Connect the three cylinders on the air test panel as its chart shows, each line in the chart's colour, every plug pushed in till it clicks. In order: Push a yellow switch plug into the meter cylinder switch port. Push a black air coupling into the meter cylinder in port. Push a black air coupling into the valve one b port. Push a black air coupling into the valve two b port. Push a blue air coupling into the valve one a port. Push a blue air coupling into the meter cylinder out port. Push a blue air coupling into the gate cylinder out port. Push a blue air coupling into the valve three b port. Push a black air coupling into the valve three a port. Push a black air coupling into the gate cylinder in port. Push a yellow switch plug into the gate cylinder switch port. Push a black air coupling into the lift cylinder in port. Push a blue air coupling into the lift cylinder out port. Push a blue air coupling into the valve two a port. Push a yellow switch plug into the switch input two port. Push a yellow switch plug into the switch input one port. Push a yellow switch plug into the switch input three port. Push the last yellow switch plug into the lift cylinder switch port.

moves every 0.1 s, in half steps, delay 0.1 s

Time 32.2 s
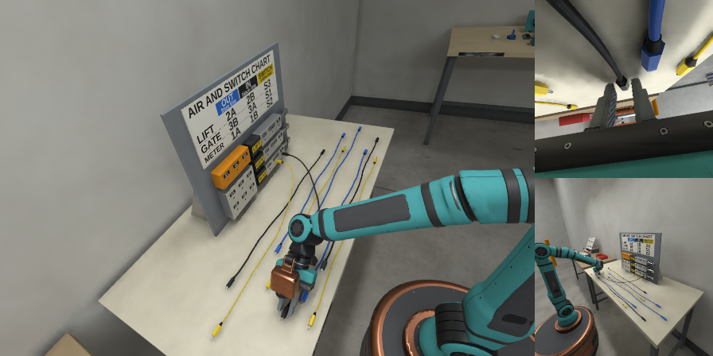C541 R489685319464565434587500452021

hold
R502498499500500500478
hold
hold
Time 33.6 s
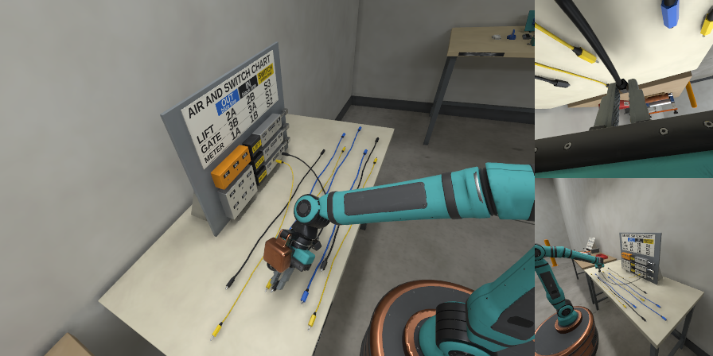C541 R484672334445565449567499426013

R469490612502566501500
R473490612502566501500
R472492613502566501500
R475492612502566501500
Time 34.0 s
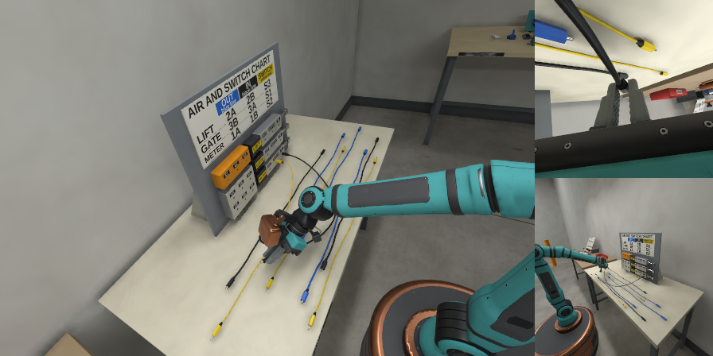C541 R478671355429565475532499405013

R474492613504568501500
R479490610504566500500
R481490598502558500500
R484492584502550500500
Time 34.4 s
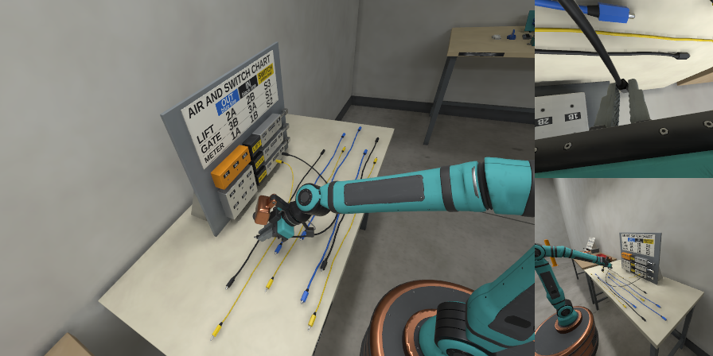C541 R473670376425566506491499400013

R485494574502544500500
R474496573502540501500
R458500577503536501500
R446508574502528499500
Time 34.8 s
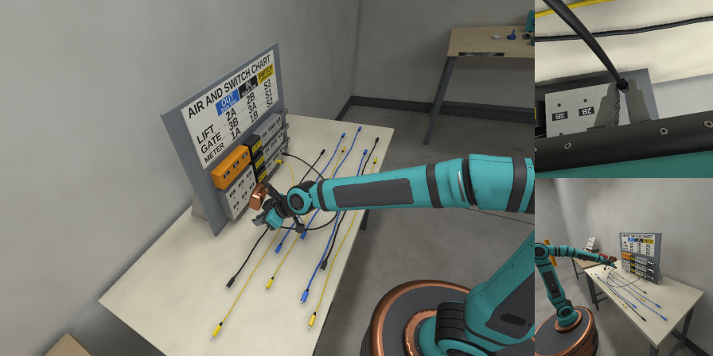C541 R469669391430566528462499407013

R442510560502518499500
R452508541
R472504520
hold
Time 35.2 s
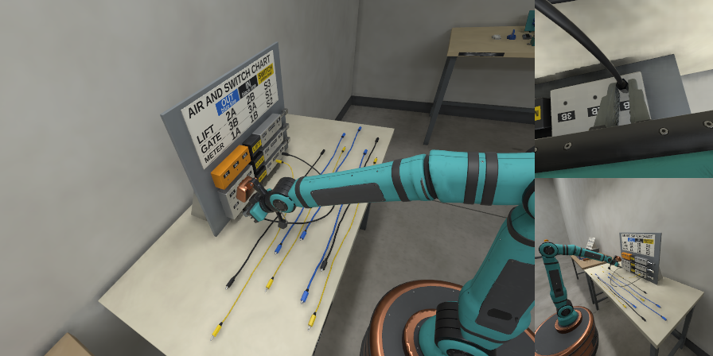C541 R459671402435566537450500413013

hold
hold
hold
R500498500
R497498502
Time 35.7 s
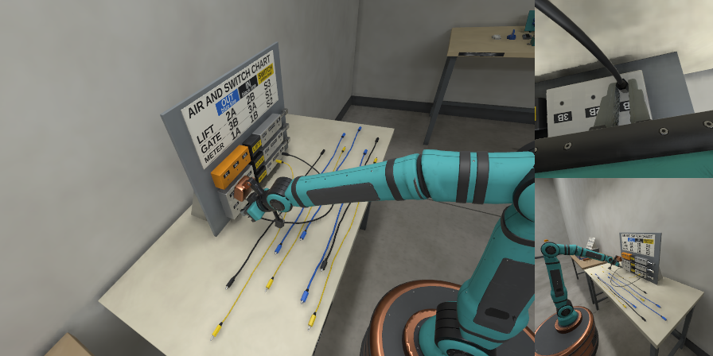C541 R458671403435566538450500413013

R493496504
R490496506
R490496506
R490498506
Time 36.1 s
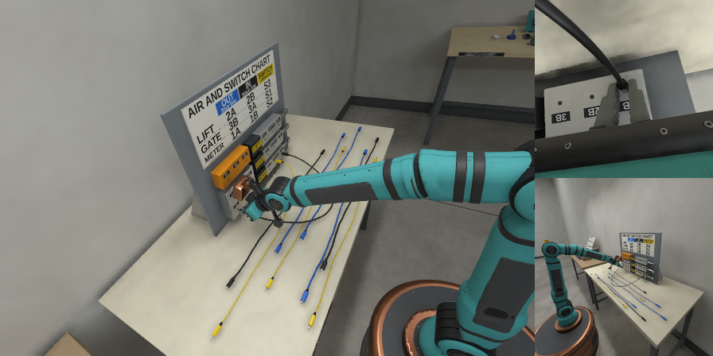C541 R457671404435566538450500413013

R491498505
R490498506
R490498506
R486498508
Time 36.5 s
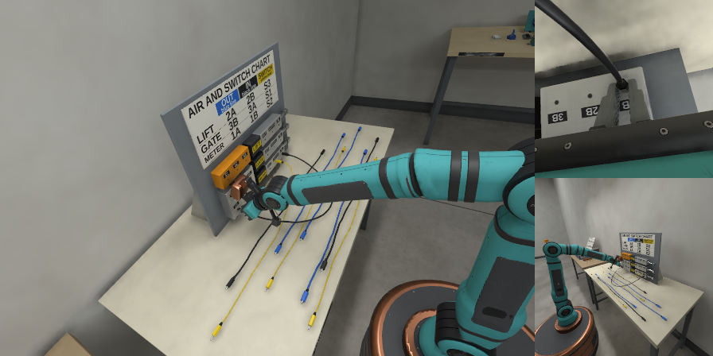C541 R455671405435566538450500413013

R486498508
hold
hold
R497498502
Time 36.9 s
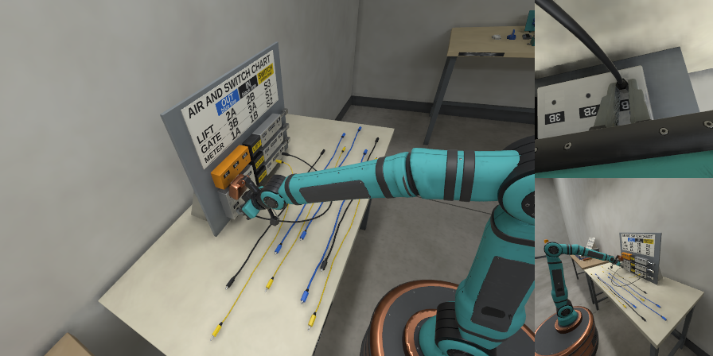C541 R454671406435566537450500413013

R500498500502500503515
R502498499501500502508
hold
hold
R505494497
